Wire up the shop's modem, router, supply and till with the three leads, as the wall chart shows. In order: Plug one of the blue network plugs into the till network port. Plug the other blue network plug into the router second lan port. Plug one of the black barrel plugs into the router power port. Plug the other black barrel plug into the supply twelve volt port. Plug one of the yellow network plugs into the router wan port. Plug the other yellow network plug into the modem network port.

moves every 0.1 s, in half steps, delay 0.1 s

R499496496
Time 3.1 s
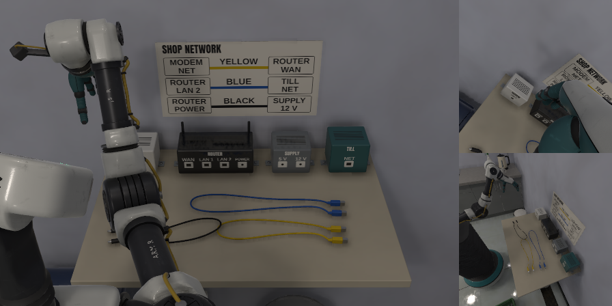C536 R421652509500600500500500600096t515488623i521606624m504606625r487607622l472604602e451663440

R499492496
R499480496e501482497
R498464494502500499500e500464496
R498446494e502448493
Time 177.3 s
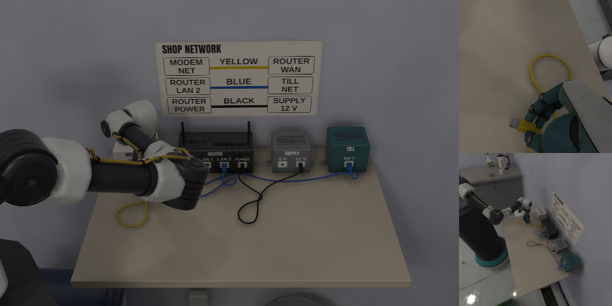C536 R449733537555581520424558470008t514536624i524559625m506558624r490542556l478542551e471672465

R470494512521564505500
R473492513523564504500
R475492512522562506500
R476492509523562508500
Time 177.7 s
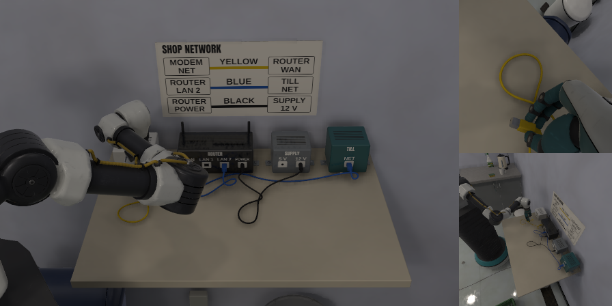C536 R444733539559581506420557516008t514536624i524559625m506558624r490542556l478542551e470674464

R478492509523562508500
R480492508524564508500
R480492508524562508500t503518494i498491497m500493497r500501500
R481494505523562510500t503517494m500494497
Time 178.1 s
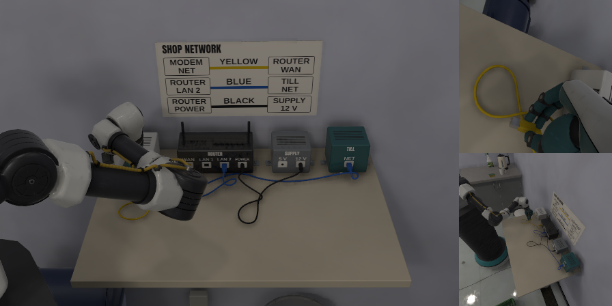C536 R439732541554584495433547558008t514536624i524559625m506558624r490542556l478542551e469677462

R483494505524562512500t503519493i498490497m500492497
R484496504527562513500t503522491i498489496m500491496
R486496503527562513500t503519493i498490497m500492497
R486496501527560513500t503522491i498489496m499491496
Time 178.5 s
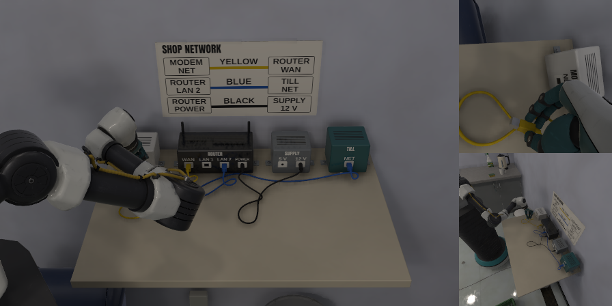C536 R436731542542590489462529588007t514536624i524559625m506558624r490543556l478542551e467682458

R487496501527560513500t504524490i497487495m499490495
R489498500527560515500
R491500499530560516500
R493500498530558516500t503521492i498489496m500492496
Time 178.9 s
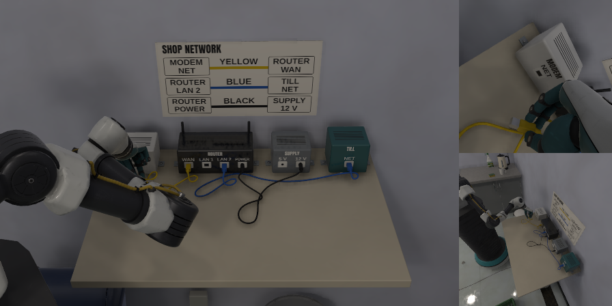C536 R433732543526596493506506600007t514536624i523559625m506558624r490543556l478542551e462689453

R492500497530558516500t503518493i499490497m500493497
R492500497530558516500t503521492i499489496m500492496
R490502497530558516500t504523491i498488496m499490496
R491502499531556518500t504525490i497487495
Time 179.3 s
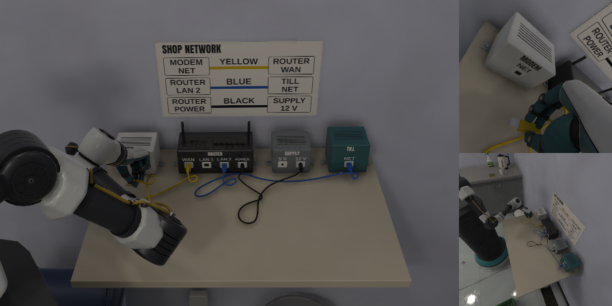C536 R432732542515599504540491591007t514536624i524558625m506558624r490543556l478542551e455696448

R491502499531556518500t504522491i497489496m499491496
R493504498531556518500t503520492r500500499
R491506499533556517500t503517494i498490497m500493497
R492506501533558517500
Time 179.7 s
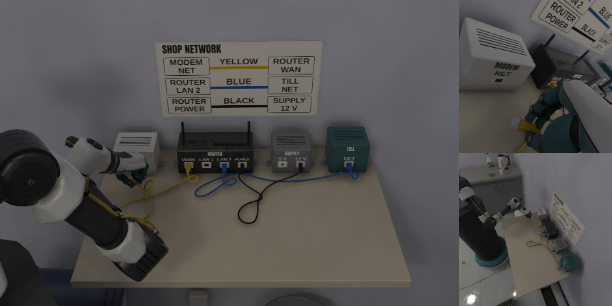C536 R430733543506598521574481565007t514536624i524559625m506558625r490543556l478542550e444703445

R491506504533558517500
R490508506534556517500t503518494
R488510509534554515500
R490508508531552514500
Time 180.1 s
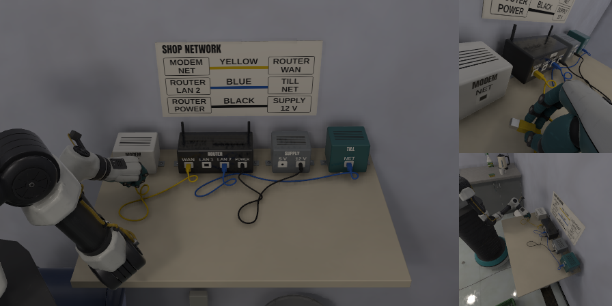C536 R428735545508590543596481520008t514536624i524559626m506558625r490543556l478542550e432706446

R490508508528548512500
R492508507524542512500
R491506506521532509500
R495502504516524507500
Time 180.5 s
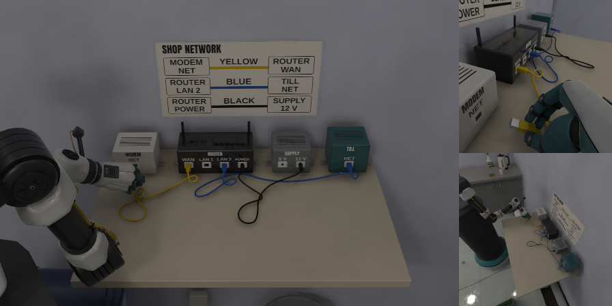C536 R427737547515583554599488491008t514536624i524559626m506558625r490543556l478542550e423707450

R496500501510516505500
R498498501505508502500
hold
hold
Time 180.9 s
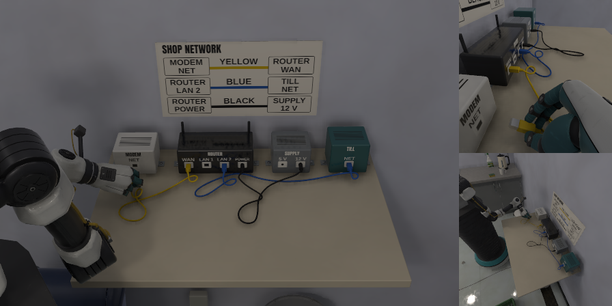C536 R427737548518580558598491481008t514536624i524559626m506558625r490543556l478542550e421707451

hold
R499496503494502500500
R497496510488504503500
R498494516480504504500
R497496520473504502500
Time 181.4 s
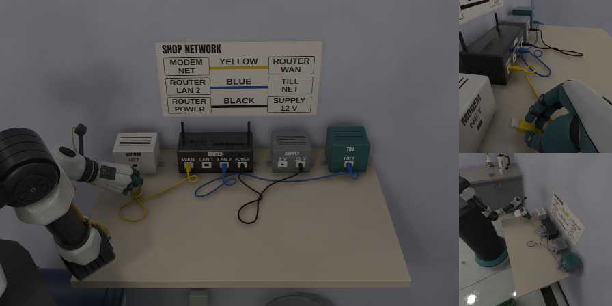C536 R426738549518583553598492480008t514536624i524559626m506558625r490543556l478542550e419705455

R497496525468504502500
R497496525467506502500
R497494525467506504500
R498494522469506503500
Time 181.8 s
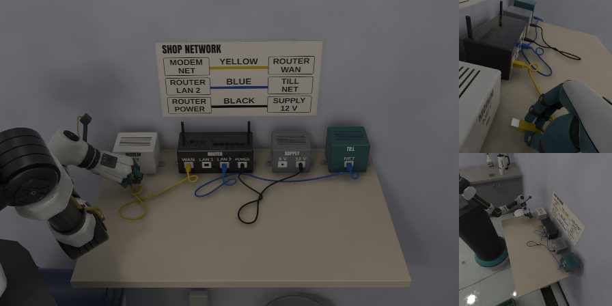C536 R426738554518593533597488479008t514536624i524559626m506558625r490543556l478542550e413699468

R498496516477504502500
R497496510484502502500
R499496503
hold
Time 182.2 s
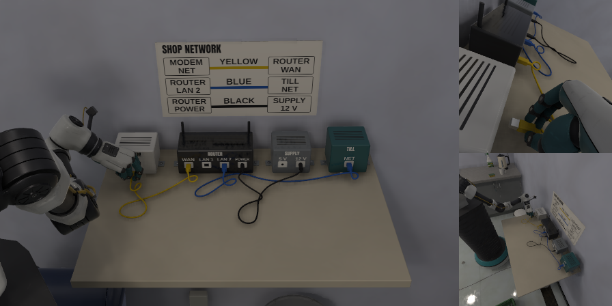C536 R426738557517597517597487478008t514536624i524559626m506558625r490543556l478542550e409693475

hold
R500494504500500500500
R501494513498500501500
R502494516
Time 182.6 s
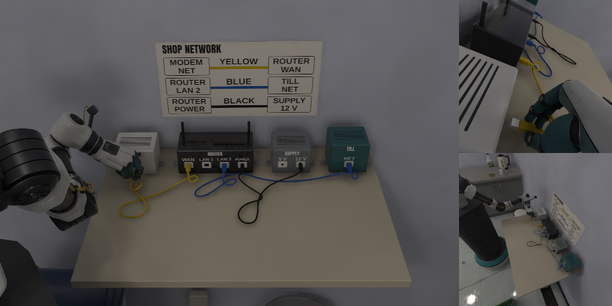C536 R426738558517597517597487478008t514536624i524559626m506558625r490543556l478542550e409692476

R501496514499498503500
R501496513501498502500
R501496508
R498494507
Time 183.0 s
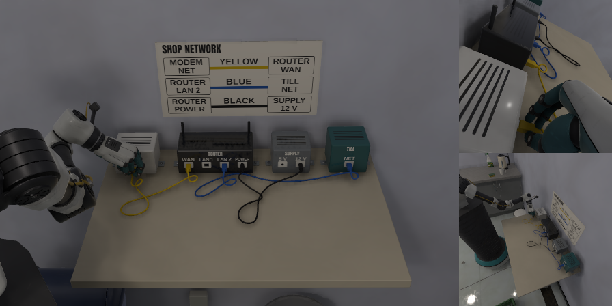C536 R426738561516597516597488479008t513536624i524559626m506558625r490543556l478542550e408690479

R498494507
Rt504520493i498489496m500491496
Rt504522492i498488496m500490496
Rt505525490i498487495m500489495
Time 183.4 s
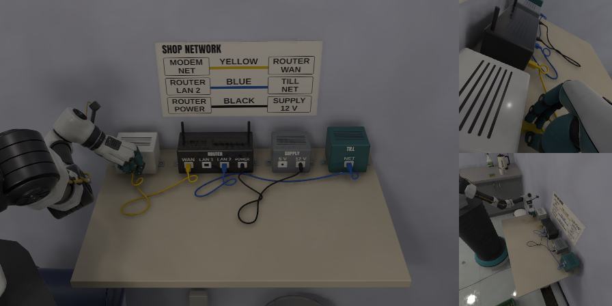C536 R426738562516597516597488479007t513536624i524558626m506558625r490543556l478542550e407689480

Rt505526489i497486494
Rm499488494
R497496503
R496496506
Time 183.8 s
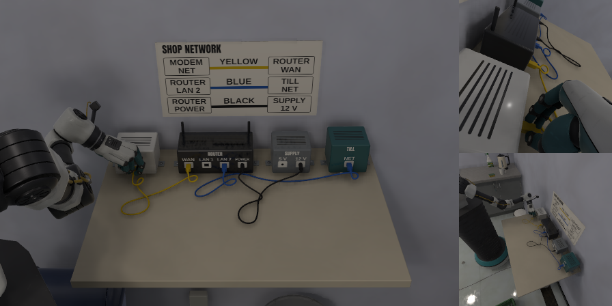C536 R426738562516597516597488479007t513536624i523558625m506558625r490543556l478542550e407689480

R495496508
R495494510
R494494513
R495496515
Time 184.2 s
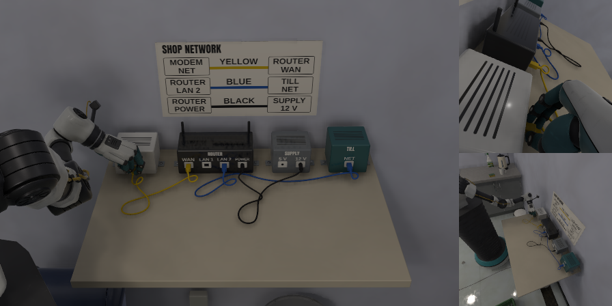C536 R426738563516597516597487479007t512537624i523558625m506558625r490543556l478542550e406687482

R494496517
R494496517
R493496516
R491496516
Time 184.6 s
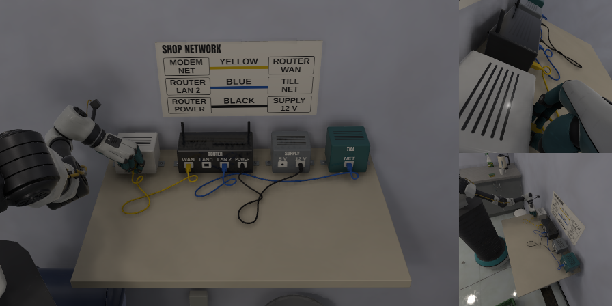C536 R426738564516597515597487478007t512537624i523559625m506559625r490543556l478542550e404685484

hold
hold
R493496516
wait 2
R495496508
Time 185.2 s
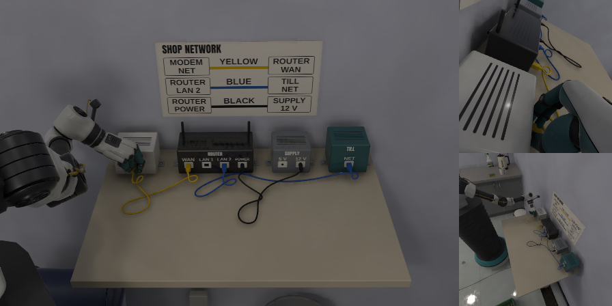C536 R426738564516597515597487478007t512537624i523559626m505559625r490543556l478542550e404684484

R496496500
R497496493
R499496487
hold
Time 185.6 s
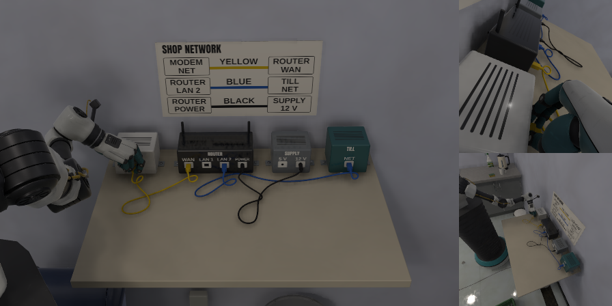C536 R426738564516597517597488479007t514537624i523559626m506558625r490543556l478542550e406687481

Rt504522492i498487496m499489496
Rt504524490i498486495m499489495
Rt504525490m500488495
R499498492t504526489i497485494
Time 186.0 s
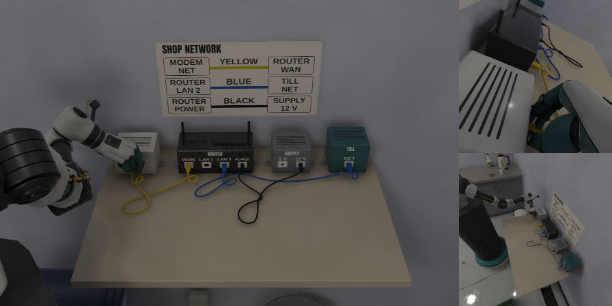C536 R426737564516597517597488479007t514537624i524559626m506558625r490543556l478542550e406688481

Rt504523490i497488495m499490495r500500501l500500501
R500498494t502510496i499496498m499498498r500499504l501498502
R500496496t501495499i500506499m500507500r500498508l501498504
R500494494t501489500i500509500m500510501r500499505l501498505
